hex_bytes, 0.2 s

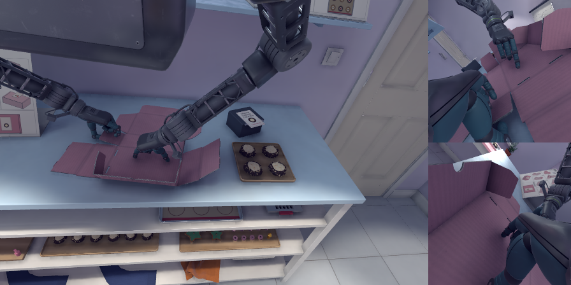R -150 611 610, -3 96 29, -100 -3 1, 71, tips 15 -14 121, 15 101 125, 6 44 74, -10 40 66. L -322 616 699, 29 96 1, -96 29 2, 30, tips 16 -16 107, 16 -78 108, 6 -44 74, -10 -40 66. Base. Camera 624, 8 64 76, 99 -13 0

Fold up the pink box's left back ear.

80080080080080080068D81C7F97F58008008008008008008008008007F17617B87CF80D7FBB05800800800800800800800800800800800800800800800
